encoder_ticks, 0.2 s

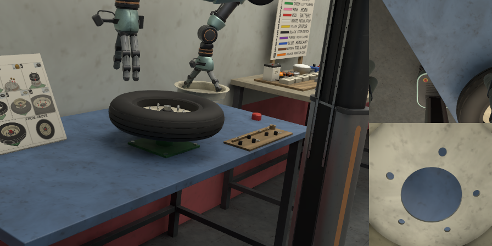R joints -54 62 85 67 -34 56, 131 -574 112, 0 -1 -100, 46 -89 0, 126, tips 0 -86 134, 12 89 140, -12 89 139. L joints 50 -15 45 -10 -95 101, 639 90 315, 0 0 -100, 0 -100 0, 126, tips 0 75 145, 12 -74 147, -12 -74 147. Torso joints 939. Base. Camera 938 1267 528, -36 -89 -27, -93 35 9
1437,2753,3019,2810,1657,2690,126,0,-86,134,12,89,140,-12,89,139,2614,1879,2556,1939,963,3193,126,0,75,145,12,-74,147,-12,-74,147,939,0,0,2048

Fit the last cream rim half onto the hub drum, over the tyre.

1425,2826,3121,2765,1626,2764,126,0,-125,94,12,113,113,-12,127,95,2614,1880,2556,1940,964,3192,126,0,75,145,12,-74,147,-12,-74,147,939,0,0,2048
